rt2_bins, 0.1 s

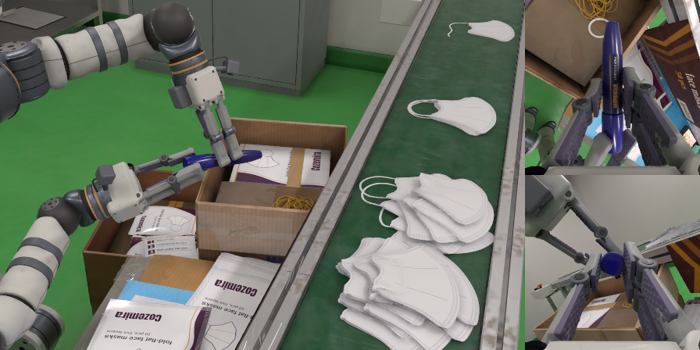R 433 160 205, 77 57 30, 64 -62 -45, 25. L 474 214 212, 42 -9 -91, 74 -55 39, 22. Camera 876 -723 804, -28 80 -53, 94 34 2

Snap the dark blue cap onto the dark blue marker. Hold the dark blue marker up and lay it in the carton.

0 129 129 128 128 128 129 139 128 128 128 128 128 128 253
